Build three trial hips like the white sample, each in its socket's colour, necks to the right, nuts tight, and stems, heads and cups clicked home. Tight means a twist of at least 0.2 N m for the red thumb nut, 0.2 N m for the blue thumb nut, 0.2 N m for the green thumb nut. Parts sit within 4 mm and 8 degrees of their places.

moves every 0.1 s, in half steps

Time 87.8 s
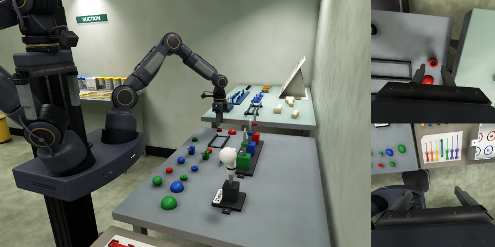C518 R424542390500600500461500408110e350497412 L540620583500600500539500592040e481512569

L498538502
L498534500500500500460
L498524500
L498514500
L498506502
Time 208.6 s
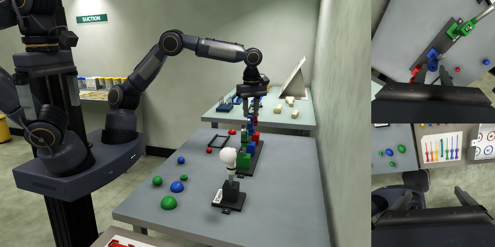C518 R424543390500600500461500408110e350497412 L562584502500600500406500466032e486509516

L500500502500386500500
L500498502500386500500
L498502500500402500500
L498508502500422500468
L498506502500452500500e500506480
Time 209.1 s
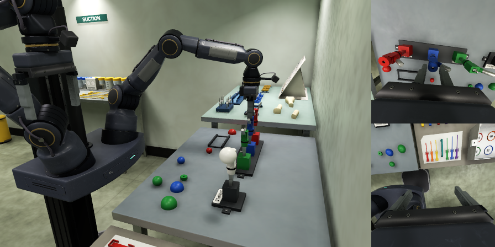C518 R424543390500600500461500408110e350497412 L562586502500600500472500404032e485511510

L500500502500482500500
hold
L498500502
hold
L498500502500504500500
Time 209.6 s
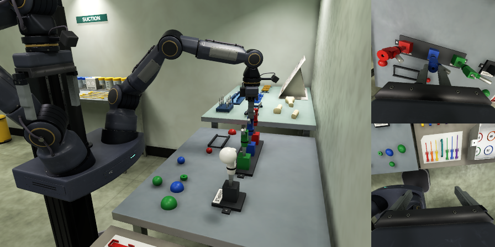C518 R424543390500600500461500408110e350497412 L562586502500600500479500402025e485511508

L498500502500540500500
L498500502500588500500
L498500502500614500500
L498500502500620500500
L498500502500620500500
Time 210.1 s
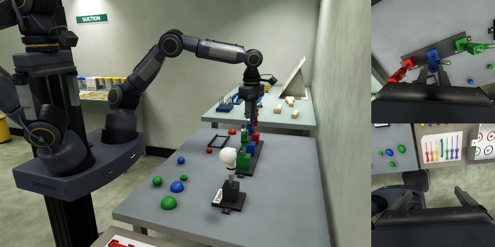C518 R424543390500600500461500408110e350497412 L562586502500600500418500443025e486510513

L498500502500622500500
L498500502500624500500
L498500502500622498500
L498500502500622500500
L498498502500620500500
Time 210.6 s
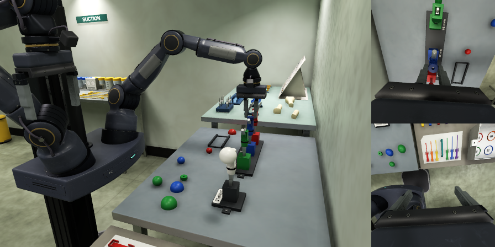C518 R424543390500600500461500408110e350497412 L562586502500600500413500550025e488509520

L498498502500618500500
L498498502500620500500
L498498502500622500500
L498498502500622500500
L498498502500622500500
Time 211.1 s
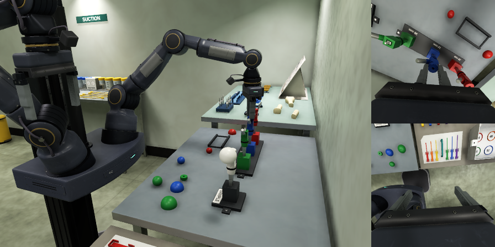C518 R424543390500600500461500408110e350497412 L562586502500600500507500600025e489510526

L498498502500618500500
L498498502500620500500
L498498502500622498500
L498498502500620498500
L498498502500618500500
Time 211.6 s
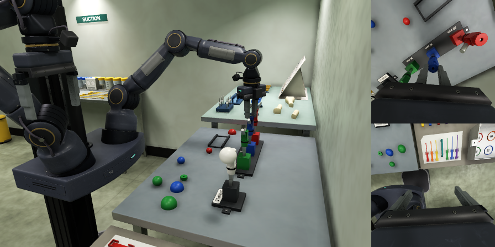C518 R424543390500600500461500408110e350497412 L562586502500600499588500547025e491511532

L498498502502618500500
L498498502502620498500
L498498502500620498500
L498498502500620498500
L498498502500620498500
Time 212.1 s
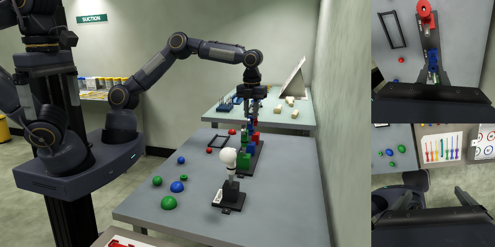C518 R424543390500600500461500408110e350497412 L562586502500600500574500433025e493514537

L498498502500618500500
L498498502500596500500
L498498502500574500500
L498498500500558500500
L498498500500554500500
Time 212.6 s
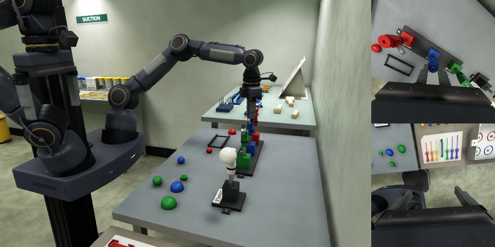C518 R424543390500600500461500408110e350497412 L562586502500600500502500400025e494516540

L498498502500536498500
L498498502500516500500
hold
hold
L498496502500502500516
hold
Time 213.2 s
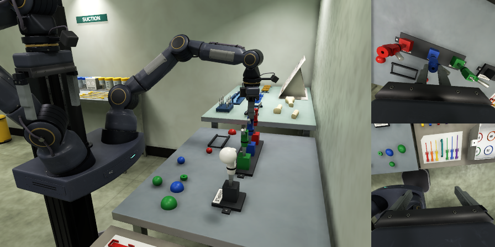C518 R424543390500600500461500408110e350497412 L562586502500600500487500401024e494516540

hold
hold
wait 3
L498498500
hold
hold
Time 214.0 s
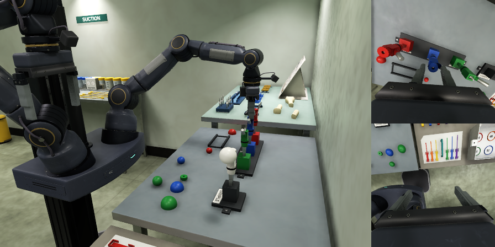C518 R424543390500600500461500408110e350497412 L562585502500600500486500401040e494516540

hold
L492490501
L482482501500496500500
L462480493500478500500
L445488482500458500500
L429502466500434500500
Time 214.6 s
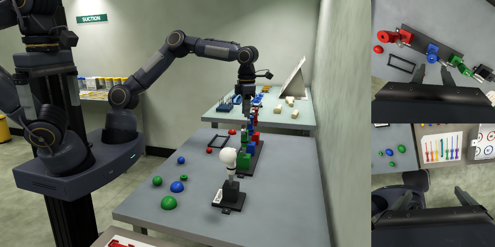C518 R424543390500600500461500408110e350497412 L555583500500600500502500400040e490511541

L421516455500416500500
L422526453500408500500
L420530451498404500500
L422534452498404500500
L426534452500404500500
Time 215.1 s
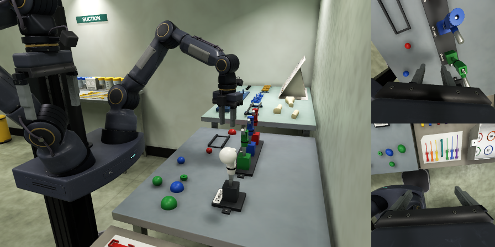C518 R424543390500600500461500408110e350497412 L534590487501600500575499434040e481501537

L426536450500404502500
L424538450500404502500
L426538452500404500500
L426538450500404500500
L426540450498402500500
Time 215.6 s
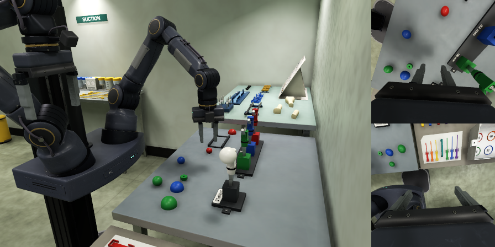C518 R424543390500600500461500408110e350497412 L515600473500600500599500516040e475498525

L426542450498404500500
L428542452500406500500
L431540454500412502500
L441536461498422500500
L452534470498436500500
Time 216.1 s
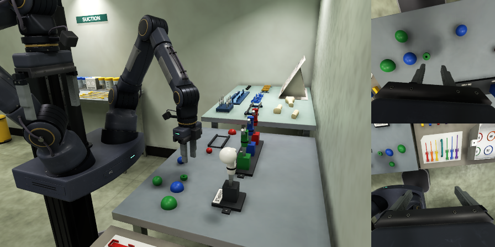C518 R424543390500600500461500408110e350497412 L497612460500600500555500584040e468497508

L469526483498462500500
L485518493500482500500
L494510498500492500500
hold
L500498502
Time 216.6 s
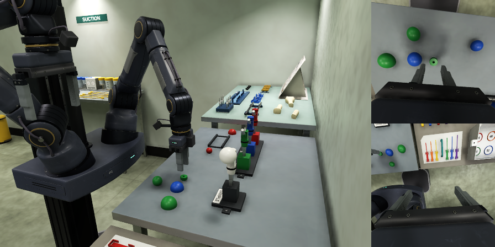C518 R424543390500600500461500408110e350497412 L492616458501600500537500593040e466498502

hold
hold
hold
L500506504
L500516504
L500528504500502502500
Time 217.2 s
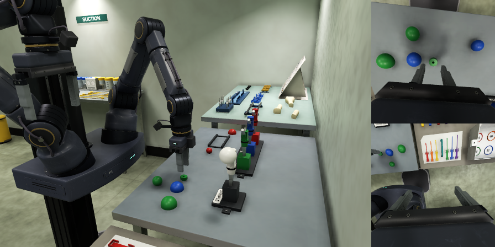C518 R424543390500600500461500408110e350497412 L493618458500600500538500593040e466499501

L498536504
L498536502
L498532502498500500460
L500522502
L500512502
